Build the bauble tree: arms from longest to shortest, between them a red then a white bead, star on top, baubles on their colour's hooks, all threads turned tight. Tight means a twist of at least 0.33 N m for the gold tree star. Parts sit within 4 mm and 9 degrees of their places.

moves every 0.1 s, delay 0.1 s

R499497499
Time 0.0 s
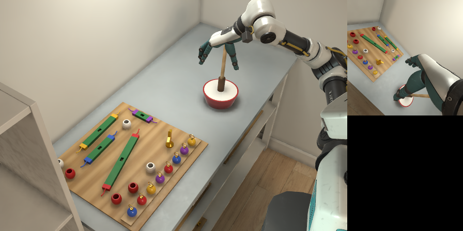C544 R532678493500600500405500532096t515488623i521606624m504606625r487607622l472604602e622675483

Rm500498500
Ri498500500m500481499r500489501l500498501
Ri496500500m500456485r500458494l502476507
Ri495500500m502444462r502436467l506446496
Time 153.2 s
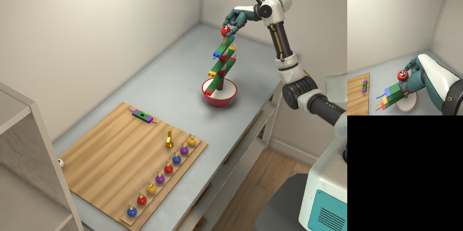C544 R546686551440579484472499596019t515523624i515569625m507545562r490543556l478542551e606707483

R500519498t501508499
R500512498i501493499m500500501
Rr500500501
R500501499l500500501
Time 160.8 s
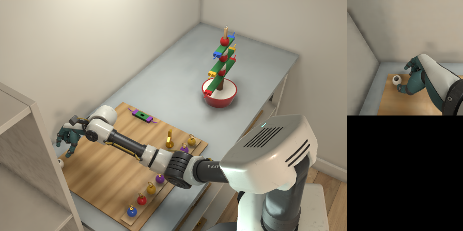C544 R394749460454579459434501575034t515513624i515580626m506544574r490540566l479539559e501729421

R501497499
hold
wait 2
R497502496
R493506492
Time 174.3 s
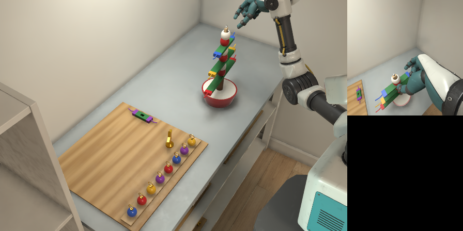C544 R556672551440580495494502600033t515513624i515580625m506543574r490540566l478539559e603698484

hold
B500500501
B504498509
B510495524
R498499500 B517491541
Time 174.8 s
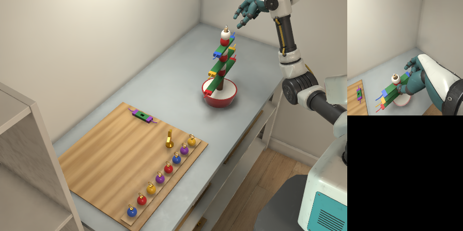C544 R553671550439579494492502600033t515513624i515580625m506543574r490540566l478539559e599698486

B523488555
B528486564
B531485570
B530485569
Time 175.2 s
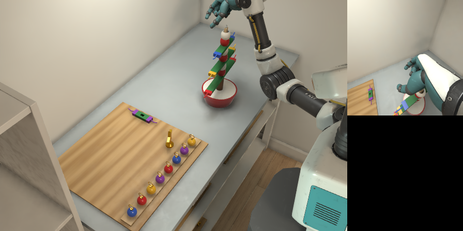C544 R519671551441579484476502597033t515513624i515580625m506543574r490540566l478539559e573698495

B527487563
B522489553
B516492538
B509495522
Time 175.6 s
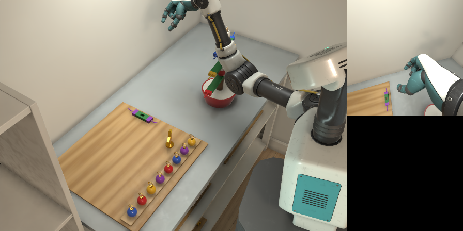C544 R483672545445580474459502591033t515513624i515580625m506543574r490540566l478539559e549698499

hold
hold
hold
hold
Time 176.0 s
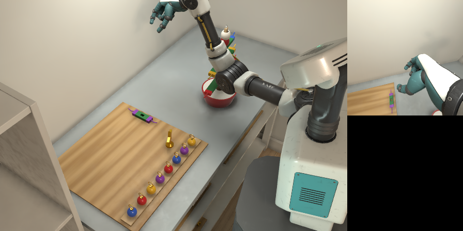C544 R480671543446579473457502590033t515513624i515580625m506543574r490540566l478539559e548698499

hold
hold
hold
hold
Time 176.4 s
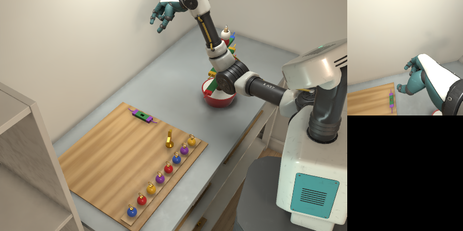C544 R479672543446580473457502590033t515513624i515580625m506543574r490540566l478539559e548698499

R500505495500503500500
R499515491500506499500
R497528485500511499500
R496537481501515499500
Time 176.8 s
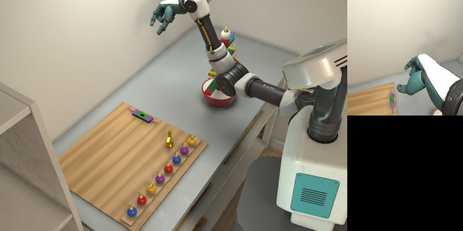C544 R479675542445580476462502593033t515513624i515580625m506543574r490540566l478539559e548704496

R495545477501518498500
R495549475501519498500
R495550473501519498500
R495550473501520498500
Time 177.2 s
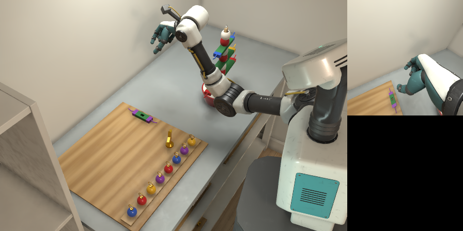C544 R477694534442581491486502599033t515513624i515580625m506543574r490540566l478539559e545722482

R495550473500520498500
R495550473500520498500
R496550473501520497500
R496549471501520497500
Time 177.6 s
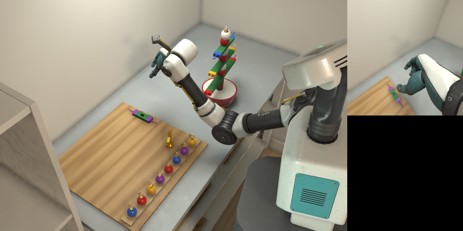C544 R475715524444582507514501599033t515513624i515580625m506543574r490540566l478539559e543734460

R496547470501520497500
R496544472500520498500
R495539480500519498500
R494535489500517499500
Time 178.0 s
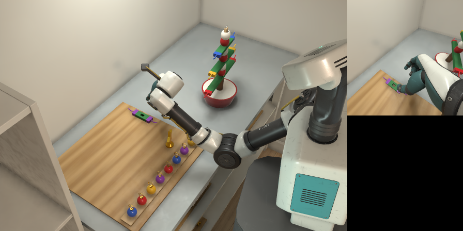C544 R473734514451584522540500591033t515513624i515580625m506543574r490540566l478539559e543739443

R491531499500514500500
R490529504499511500500
R491522506
R493515504500502500500
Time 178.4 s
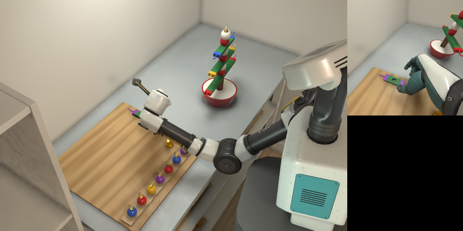C544 R470747514456585530557500583033t515513624i515580625m506543574r490540566l478539559e541738443

R497507501
hold
R501498499
hold
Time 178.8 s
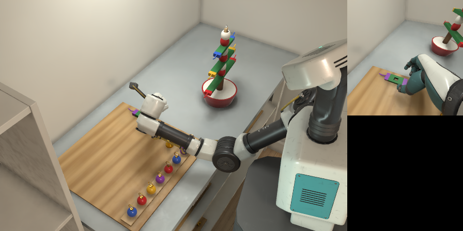C544 R468751515457585530557500582033t515513624i515580625m506543574r490540566l478539559e541738444

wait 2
R496502502t500505500i500496500
R492507506m500500499
R488514509m500500501
R487518510t500503500i500496500m500500499
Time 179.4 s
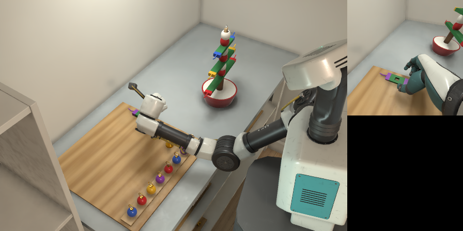C544 R466753517457585530557500582028t515517624i515576625m506543574r490540566l478539559e540736446

R490521506t500499500i500499500m500500501
R495520502t499500500
R499516499
R501511499
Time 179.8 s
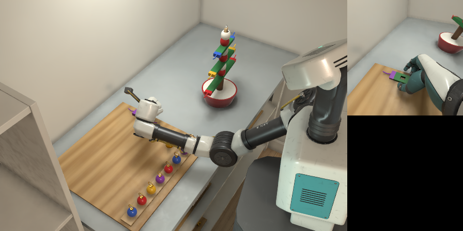C544 R462762519457585530557500582026t515518624i515575625m506543574r490540566l478539559e539735447

R501505499
hold
hold
Rt500505500i500495500
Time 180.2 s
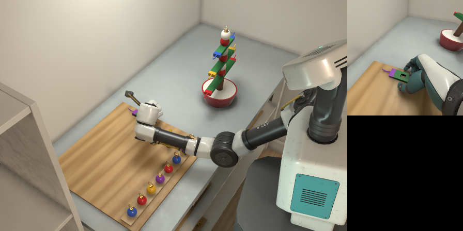C544 R462764519456585530557500582026t515518624i515575625m506543575r490540566l478539559e540736447

R501500499500501500500
Ri500495500
Rt499505500i499495500
Ri499495500
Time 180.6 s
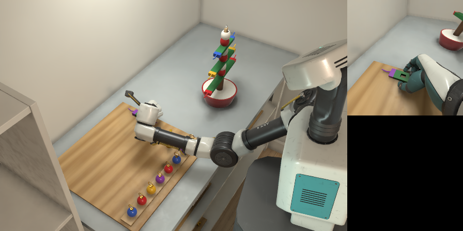C544 R462764519456585531558500582020t516522625i515570626m506543575r490540566l478539559e540736448

Rt499505500i499494500
Rt499505500i500493500
Rt500505500i501493500
R500500498t500501499i501496499
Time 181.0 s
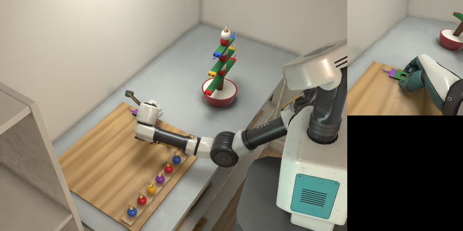C544 R463764519456585531558500582014t515526625i515566626m506543575r490540566l478539559e540736448

Rt501514496i502484495m500500498r500500499l501500499
Rt502527490i504472488m500500497r500500497l501501498
Rt504537485i507465483l501501497
R500495499m500500497r500500497
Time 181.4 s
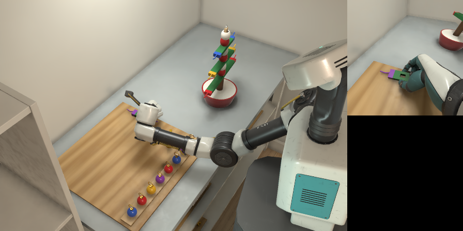C544 R462764519456585531558500582010t515528624i524563626m506543572r490540563l479540557e540736447

R501487499i498466482m500500497r500500497l500500498
R502475499500498500500t506532487i504469485m500500497r500500497l500500498
R503462498500494500500t505525491i504477491m500500497r500500497l500500498
R505460498500489500500t503517495i502484495m500500497r500500497l500501498
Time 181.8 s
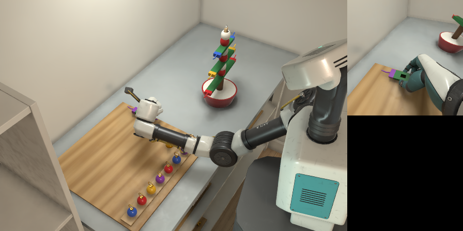C544 R463756519456585529555500584011t516527624i515564625m506543569r491540560l479540554e539735447

R506466498500485500500m500500497l500501498
R508474498500482500500m500500497r500501498l500501498
R509476498499480500500m500500497l500501498
R511475499499479500500
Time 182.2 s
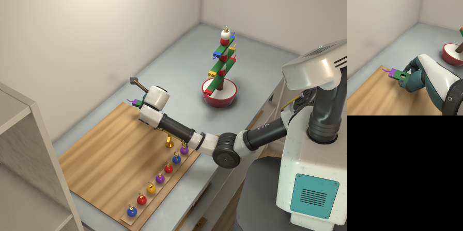C544 R465745518450585517534501594012t516527624i515564626m506544565r491541557l479541552e543739449

R512475499500479500500m500501498r499501499
R513475500500480501500
R515475500500480501500
R517474501500479500500m500501500r500502499
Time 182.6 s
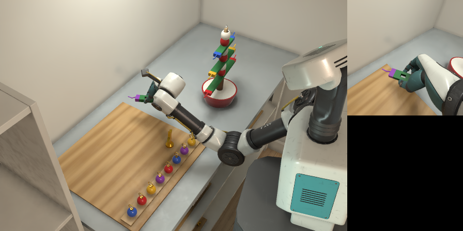C544 R470735518447585502506502600012t517527624i515564626m506544563r490541557l478542551e549741455

R518474502500479500500
R521473504500479501500
R525473505500480501500t501517495
R528471506500480501500t500519495i503481494
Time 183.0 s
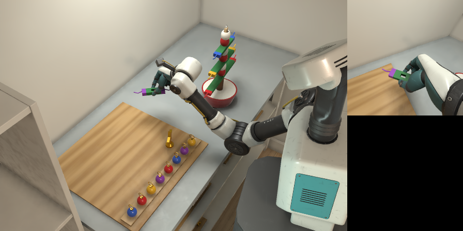C544 R478726519448584487478501597013t516527624i515564626m506545563r490543556l478542551e558741470

R531469507500479502500t501522493i504478492
R530466507500479502500t502526491i505475490
R526462506500479501500t502529489i505471487
R520458504500479500500t503532487i504468485
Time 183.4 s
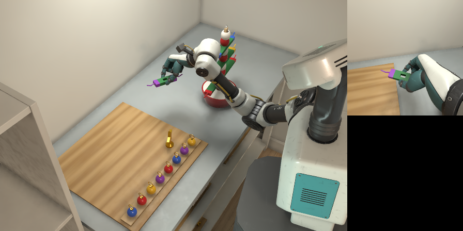C544 R490713522452584474451500587012t514528624i521564626m506545563r490543556l478542551e579731495

R516455503500479501500t506535485i501465482
R513453503500479501500
R510451503500480501500t508535485i505466483
R507449502500480500500
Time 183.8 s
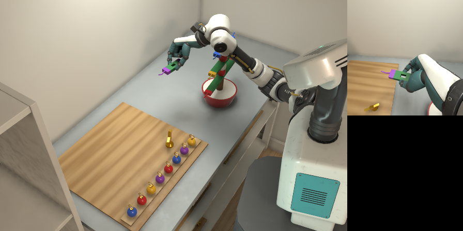C544 R496696523462584462428499570012t515528624i516564625m506545563r490543556l478542551e590712510

R505448501500479500500t506532487i505469486
R504449500500479500500t504525492i503476491m500500499l500501499
R503449500500480500500t503516496i502484495r500501499
R502454499500483500500t501517495
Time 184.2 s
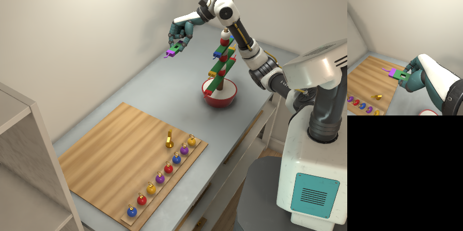C544 R498676523474584453412499547013t518527624i515564625m506545562r490543556l478542550e575701512

R501464498500486500500
R500478498501490500500l500499500
R500492499501494500500
R501501499
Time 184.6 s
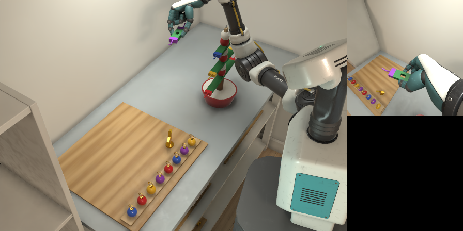C544 R498667523482585450405499533013t518527624i516564626m506545562r490544555l478542550e565693510

hold
hold
hold
hold
R500498498 B497495494
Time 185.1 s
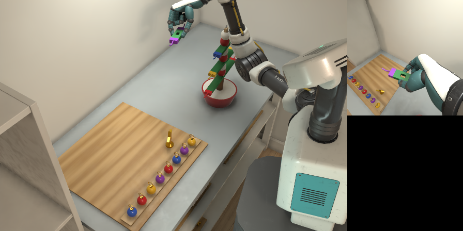C544 R499668523482585450405499532013t518527624i516564626m506545562r490544555l478542550e565693510

Rt499517495m500500501r499499501 B492487483
R503498500500500500500 B486478472
B482472464
B480468459
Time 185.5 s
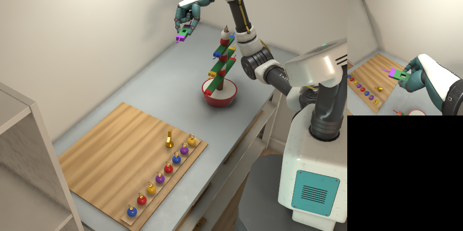C544 R511668532480585451407500537013t516527624i516564626m506545563r489543556l478542550e582693517

R501498498 B480468458
B482472464
B486478471
B491487483
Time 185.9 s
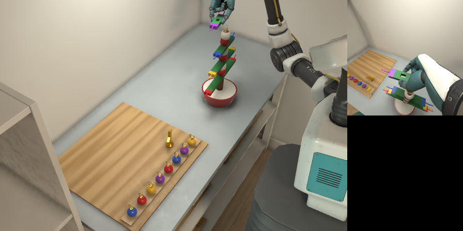C544 R542668549474584453412500548013t516527624i516564626m506545563r489543556l478542550e606693525

hold
hold
hold
hold
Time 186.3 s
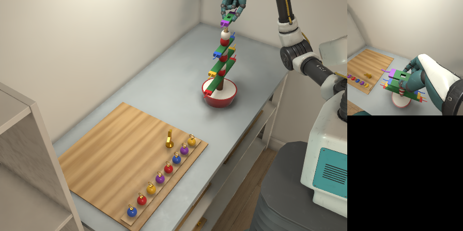C544 R545668550473585454413500549013t516527624i516564626m506545563r489543556l478542550e608693526

hold
hold
hold
hold
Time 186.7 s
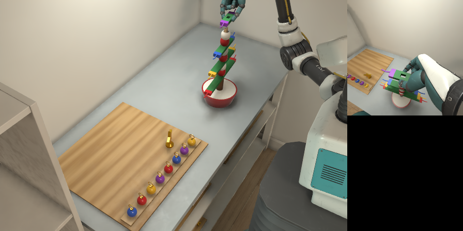C544 R546668551473585454413500550013t516527624i516564626m506545563r489543556l478542550e609693526

R498504498501501500500
R498511499
R498515500t502516495i502483494
R499513499500501500500
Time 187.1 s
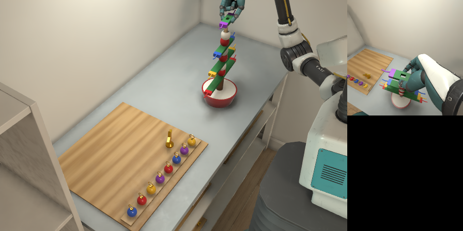C544 R545671551473585455414499550013t516527624i516564626m506545563r489543556l478542550e611696526

R500510498
R501507498
R500504498
R500503499
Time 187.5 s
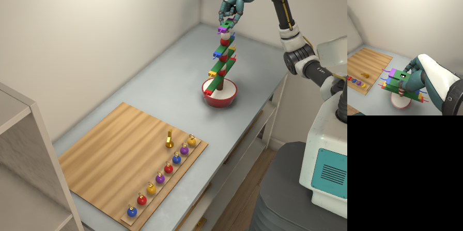C544 R545675551473585455414499551013t516527624i515564625m506545563r489543556l478542550e614699526

R500503499
R501503499
hold
hold
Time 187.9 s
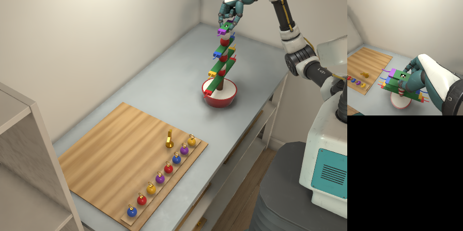C544 R545677552473585455414499551013t516527624i515564625m506545563r489543556l478542550e615699525

R500498498
hold
hold
R500500498500499501500t500513497i502487496
R500502498501498501500t500510498i502490497
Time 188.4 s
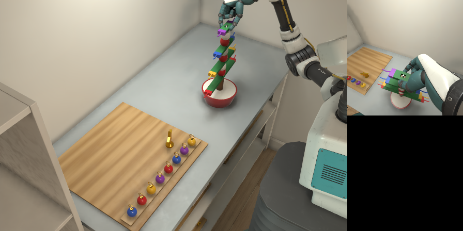C544 R545677551473585455414499551013t516527624i515564625m507545563r489543556l478542550e616700525

R501503498501497501500t499508499i501492498
R500502498t500507499i501493499l501500501
R500501499t500506499i500494499m500499501r500500501l501500502
Ri501494499m500499502r500499502
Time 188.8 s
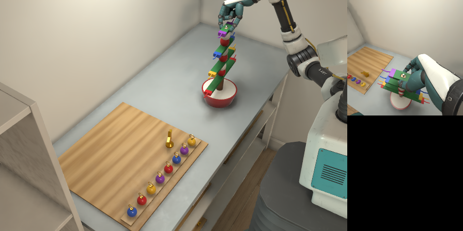C544 R545679551473585455412498548014t515526624i515565626m506545563r489543556l478542551e617700525

Rm500499503l501499502
Rt500505499i501495499m500500503r500499502l501499502
Rm500500503
Rt500502499i500497499m500500501
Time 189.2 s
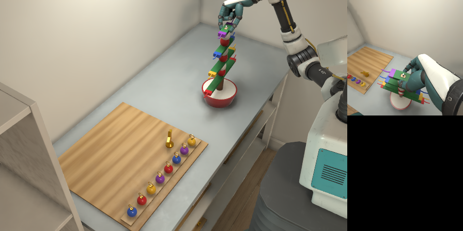C544 R545679552473585455412498548013t516526624i515565626m507544567r490542559l479540554e617700525

Rt500501500i499500500m500500498r500500499l500501499
Rt500498500i500502500m500500498
Rt500496500i500504500
Rt500490500i500512500m500500502r500500501l500499501
Rt500492500i500510500m500500505r500499504l500500503
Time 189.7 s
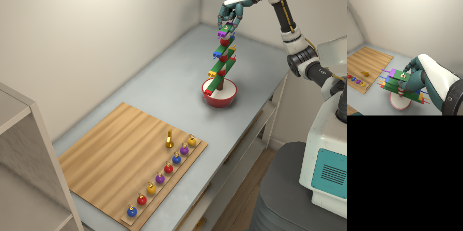C544 R545679552473585455412498548021t515521624i515570626m507544565r490542558l478541553e617700525

Rt500496500i500506499m500500506l501498505
Rm500500506r500500504
Rt500501500m500500504r500500503l500500502
Rm500500503l500500502
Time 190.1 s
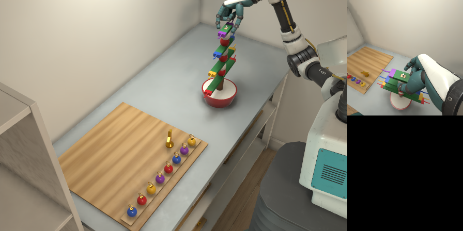C544 R545679552473585455412498548028t515517624i515576625m507544573r490541564l478540557e617700525

Rr500500502
Ri500499500
R502495501l501500501
R505490506r500499501
R506484510500499501500
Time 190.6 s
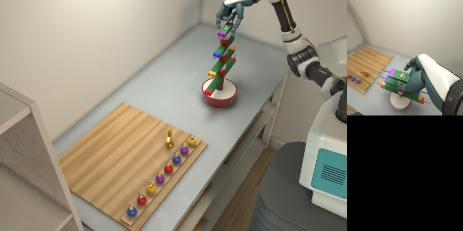C544 R546678553473585455412498548027t515518624i515575625m507544574r490541565l479539559e616699526

R505480511
R498479505500498501500
R487480495500498501500
R474484484501496501500
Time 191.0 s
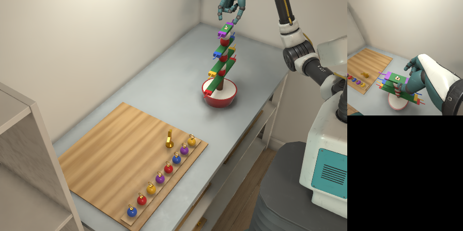C544 R545671556473584454411497546027t515518624i515575625m507544574r490540566l479539559e609694526

R463490474502495501500
R457499469503493501500
R455511467505493501500
R458522468507494500500
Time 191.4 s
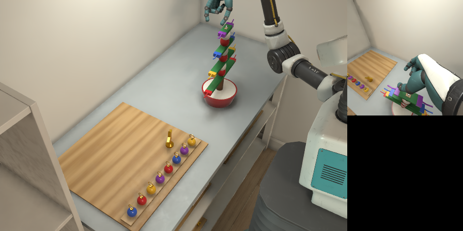C544 R529671545476586455408494538027t515518624i515575625m507544574r490540566l479539559e593695520

R462531470508495499500
R466536471509495498500
R467538471509494497500
R468538470510494496500
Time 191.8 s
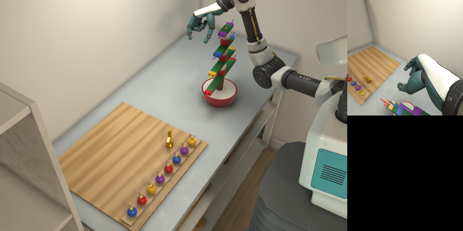C544 R515685534481591463405493530027t515518624i515575625m507544574r490540566l479539559e581706509

R469538469510494495500
R471537469510493495500
R474534470509493494500
R480527475508495494500
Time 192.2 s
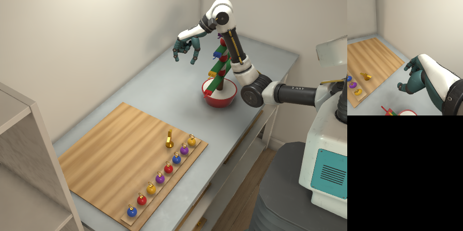C544 R503701523490596474402496521027t515518624i515575625m507544574r490540566l479539559e569714494

R487519481506496495500
R493509489504498497500
R497503495
hold
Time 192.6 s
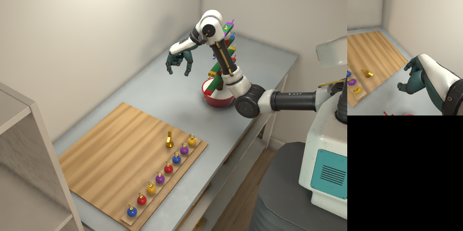C544 R499707518496598480402500517027t515518624i515575625m507544574r490540566l479539559e564716486

hold
hold
B499503500
B496513500
B491526500
